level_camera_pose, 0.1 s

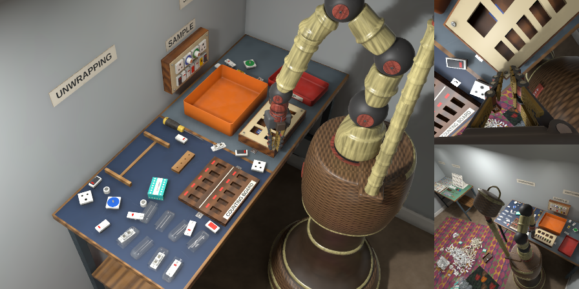R 223 1409 1247, 0 100 0, 97 0 22, 16. Base. Camera 1474, 0 75 66, 100 0 0
R556852562500600500597500522016 B500500500

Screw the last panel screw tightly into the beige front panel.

R557852562500600500573500568016
